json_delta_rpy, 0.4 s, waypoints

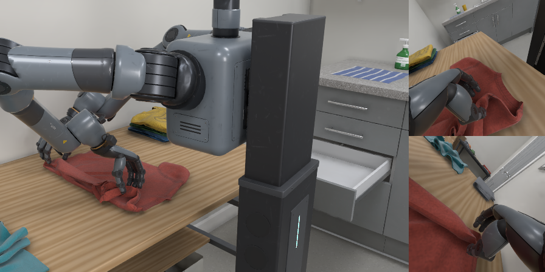R 649 53 820, 19 10 -98, 19 97 14, 42, tips 17 17 123, 26 76 124, 6 75 124, -15 74 122. L 311 67 820, -25 9 -97, 4 100 8, 37, tips 17 -20 123, 26 -74 124, 6 -73 124, -15 -71 121. Base. Camera -498 900 1394, 52 -78 -34, -83 -56 2

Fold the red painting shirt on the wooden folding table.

{"right": {"position": {"x": -5.5, "y": -9.4, "z": 8.8}, "rotation": {"roll": -21.6, "pitch": 6.3, "yaw": 2.4}, "grip": 0.42, "thumb": {"thumb_x": -0.5, "thumb_y": 0.4, "thumb_z": 0.2}, "index": {"index_x": 0.3, "index_y": -0.4, "index_z": 0.1}, "middle": {"middle_x": 0.0, "middle_y": 0.0, "middle_z": -0.3}, "ring": {"ring_x": -0.5, "ring_y": 1.1, "ring_z": -0.1}}, "left": {"position": {"x": 1.8, "y": -4.4, "z": 45.0}, "rotation": {"roll": -0.1, "pitch": -0.1, "yaw": 0.1}, "grip": 0.38, "thumb": {"thumb_x": -0.1, "thumb_y": -0.2, "thumb_z": 0.4}, "index": {"index_x": 0.3, "index_y": 0.3, "index_z": 0.4}, "middle": {"middle_x": 0.0, "middle_y": -0.2, "middle_z": 0.0}, "ring": {"ring_x": -0.7, "ring_y": -2.9, "ring_z": -0.4}}}
